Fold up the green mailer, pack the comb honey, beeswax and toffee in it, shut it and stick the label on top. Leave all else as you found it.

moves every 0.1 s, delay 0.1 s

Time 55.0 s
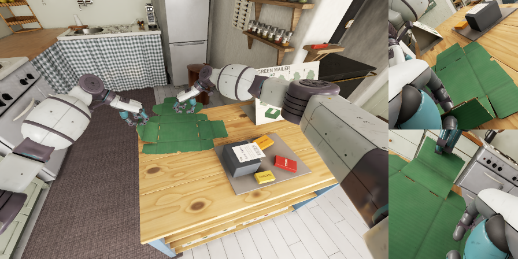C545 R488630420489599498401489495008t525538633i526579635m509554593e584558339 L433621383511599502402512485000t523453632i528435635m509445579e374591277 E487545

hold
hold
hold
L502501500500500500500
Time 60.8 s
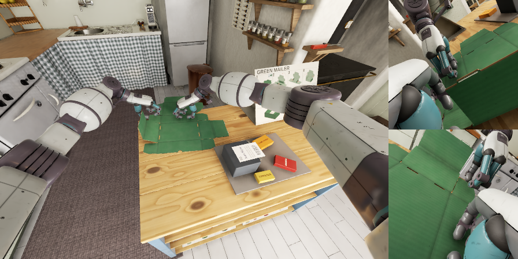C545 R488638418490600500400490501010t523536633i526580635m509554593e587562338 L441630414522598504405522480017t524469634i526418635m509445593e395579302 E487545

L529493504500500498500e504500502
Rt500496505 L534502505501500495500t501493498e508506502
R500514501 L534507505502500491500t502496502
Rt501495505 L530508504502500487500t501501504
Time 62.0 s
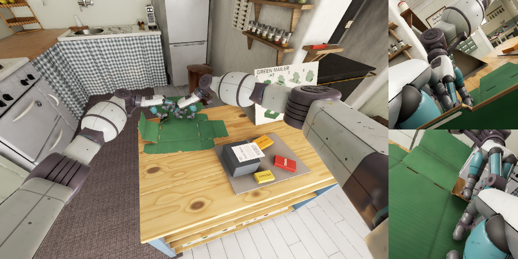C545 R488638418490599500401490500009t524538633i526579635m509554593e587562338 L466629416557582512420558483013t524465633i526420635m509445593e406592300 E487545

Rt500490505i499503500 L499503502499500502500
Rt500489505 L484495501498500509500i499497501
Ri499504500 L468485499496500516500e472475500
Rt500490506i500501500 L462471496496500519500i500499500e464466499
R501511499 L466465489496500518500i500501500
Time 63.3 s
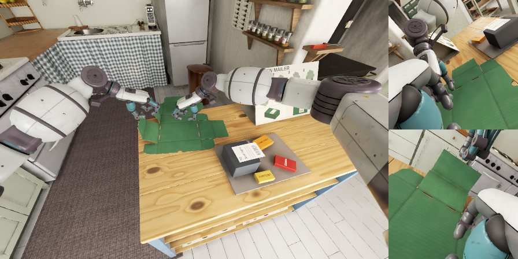C545 R490629397489599501401489501014t524534634i526582635m509554593e608552331 L446608379521598506405522479013t524465634i526418636m509445593e362580272 E487545

R506506448499499501500e529496485 L491517453
R507507447e526496486 L489533464
R507508448499499500500e524496486 L488547480
R506510452e520497488 L489553494
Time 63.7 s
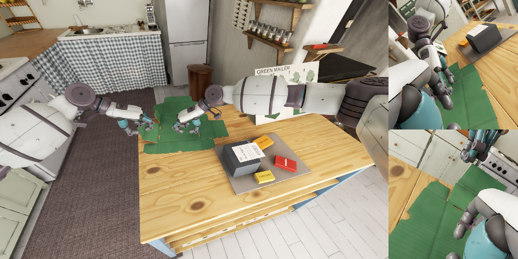C545 R492632375489599501401489500013t524535633i526582635m509554593e619550324 L442618361521597506405522479013t524465634i526418636m509445593e355585258 E487545

R503521470e509506493 L494548500
R502531489e500513498 L500539501
R500523499 L502528502
R500513500t500499501 L502523501
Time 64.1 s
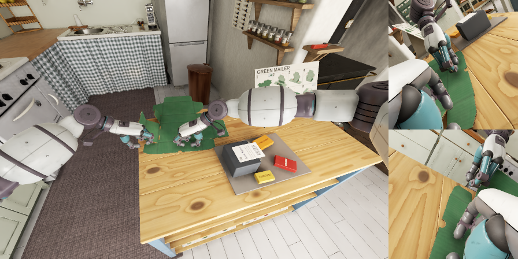C545 R493639364489599500401489500012t524536632i526582635m509554593e622552322 L440634360522597505405523479013t524465634i526418636m509445593e356590255 E487545

Rt500496503i500499500 L504513501
Rt500499502i500497499m500500499 L508506502
Rt501502502i501495499m500499496 L511504502
L511503502t500501501
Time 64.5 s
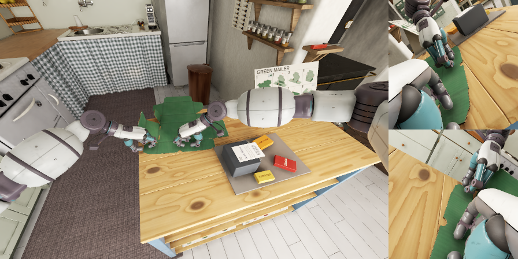C545 R493639365490599500401490500011t524536630i526581634m509554592e621552323 L442639361522597505405522479014t524466633i526418636m509445593e358592257 E487545

Rt501502502m500500496 L510498502
Ri500501500m500500496 L509491502t501497499
Rt501500503m500500496 L511484502t501495498
Ri499503501m500500496 L514479502t501493496e499492506
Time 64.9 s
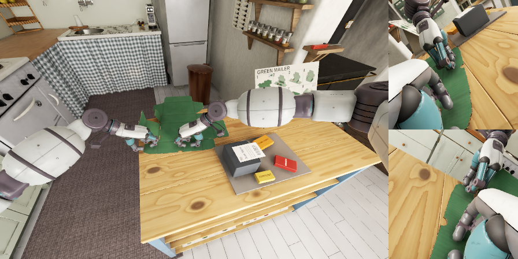C545 R494639364490600500400490500007t524538629i527577633m509554587e621552323 L444637361521598505405522479019t524471636i526418636m509445593e359591257 E487545

Rt500498503m500501498 L518479502
R500510500m500501501 L516482503t500499499
Rm500500503 L522491503500500498500
Rt500496504i499502502m500500504 L528497504501500495500
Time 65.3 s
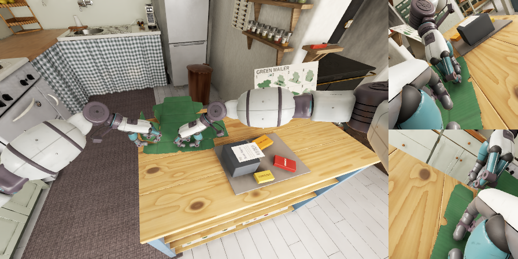C545 R493639365490599500401490499007t524539629i526579634m509555585e621552323 L451628361522597505405522479012t524464633i526418636m509445593e360590261 E487545

Rm500500503 L530499504502500491500t500501501
Rm500500503 L526497504503500488500
L523500503503500485500e510520494
Rm500500502 L521503503503500484500
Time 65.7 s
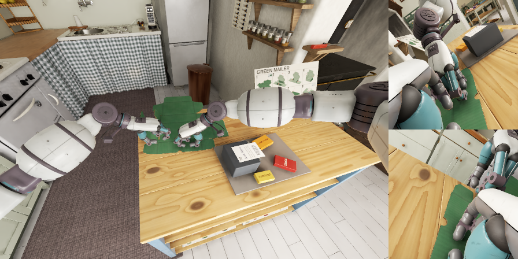C545 R493639364489599500401489500007t524539630i526578634m509554589e621552323 L463627362535593508409536480013t524465633i526418636m509445593e364597261 E487545

L518509503504500483500
L515511503504500484500
Rm500500501 L508509502502499490500
Ri499503501 L502504501501499496500
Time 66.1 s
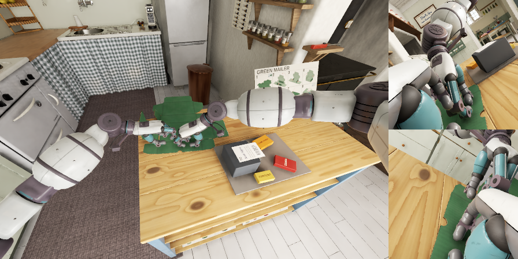C545 R493639364489599500401489500007t524539630i526578634m509554590e621552323 L471629363555583512419556482013t524465634i526418635m509445593e370608257 E487545

hold
L500502501
L497501501500500502500
L482496500498501508500i500499500
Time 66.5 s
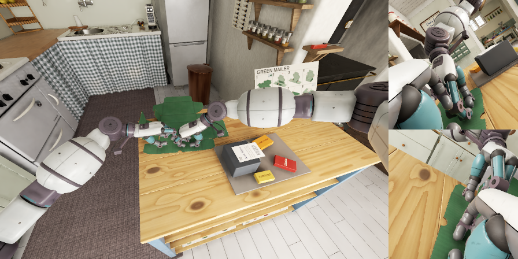C545 R493639365489599500401489499007t524539630i526579634m509554591e621552323 L472629363556582512420557482013t524465634i526419635m509445593e370608257 E487545

L464491499496500514500
L453492498495500518500e471461502
L450498497495500518500e474463501
L450507497496500517500e480471498
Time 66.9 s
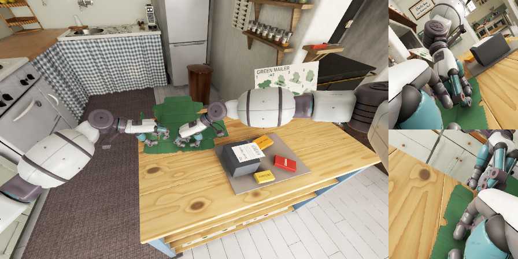C545 R493639364490599500401490500008t524539630i526580634m509554591e621552323 L456627362538592509410539480013t524465634i526418635m509445593e360594257 E487545

L454513497496500514500e485480496
L470511499497500509500
hold
hold
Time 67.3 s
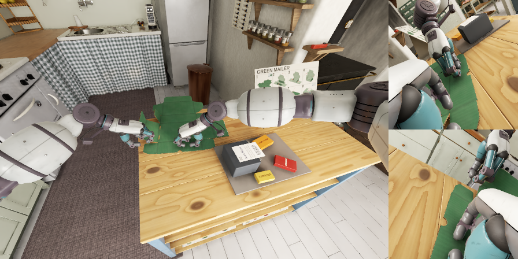C545 R493639364490599500401490500008t524539630i526580634m509554591e621552323 L440630361523597505405523479013t524465634i526418635m509445593e356588256 E487545

hold
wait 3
L500501502
hold
hold
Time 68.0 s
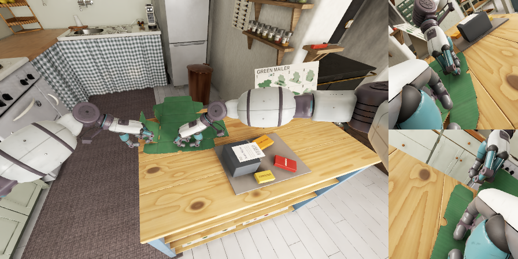C545 R493639364490599500401490500008t524539630i526580634m509554591e621552323 L440630361522597505405523479013t524465634i526418635m509445593e356588256 E487545

hold
L499514501
L498525501
L499526500
L499518501
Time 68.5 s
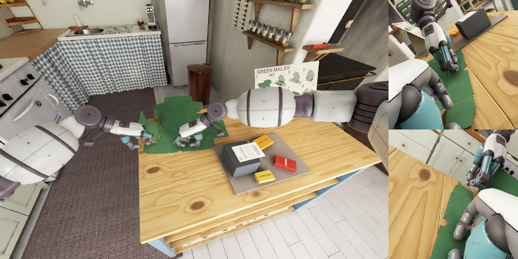C545 R493639364490599500401490500008t524539630i526580634m509554591e621552323 L439637361522597504405523479013t524465634i526418635m509445593e357591255 E487545

L499511501
hold
hold
Lt500502501
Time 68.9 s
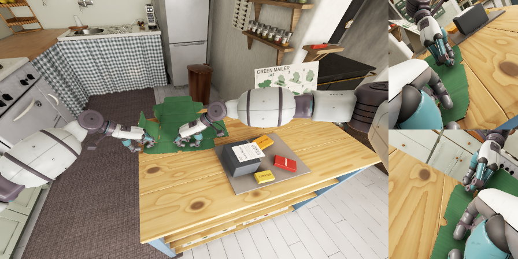C545 R493639364489599500401489500008t524539630i526580634m509554591e621552323 L439639361522597505405522479012t524464632i526418635m509445593e357592255 E487545

L501504501
L505504502
L510504502t500503502
L513504502
L512503502
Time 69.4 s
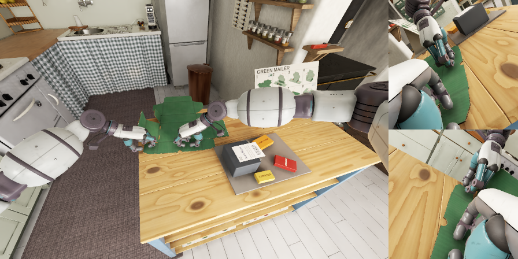C545 R493639365490599500401490500008t524539630i526580634m509554591e621552323 L441639361522598505405522479014t524465633i526418635m509445593e358592256 E487545

L509498502t500501501
L508492501t500499500e499495503
L509484502
L512478502t501495498
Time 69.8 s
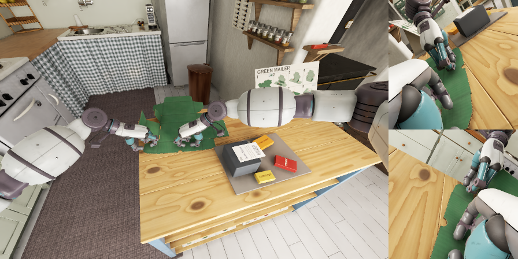C545 R493639364490599500401490500008t524538630i526580634m509554591e621552323 L444635361521598505405522479019t524471636i526418635m509445593e358591258 E487545

L517479502t500494497
L522484502t501492496
L530493503500500497500t501491496
L536502504501500495500t501491497
